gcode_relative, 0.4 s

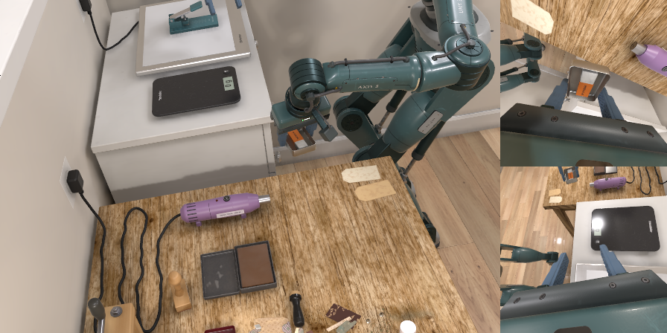R 538 70 1022, -14 64 -75, 98 22 1, 60. L 440 460 885, 9 -39 -92, 98 22 1, 54. Camera 558 1373 1628, -1 -75 -66, -98 12 -12

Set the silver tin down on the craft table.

T2 G91 G1 X-19.9 Y60.1 Z-66.5 A0.0 B0.0 C0.0 S44.1
